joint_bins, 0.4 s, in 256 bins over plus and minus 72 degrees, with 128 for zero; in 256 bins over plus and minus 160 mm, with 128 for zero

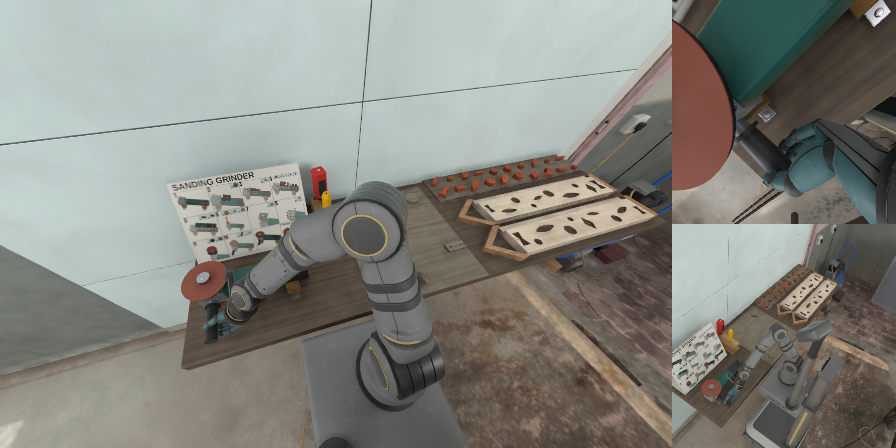R joints -6 26 51 128 12 9 127, 261 397 69, -1 94 -33, 0 -33 -94, 22, tips 14 21 105, 19 55 105, 4 56 105. Torso joints 587. Base. Camera 14 140 675, 63 -17 -76, -27 -96 0

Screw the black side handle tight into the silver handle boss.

134 132 133 130 128 124 124 23 129 128 128 128 128 128 128 129 128 128 128 128 128
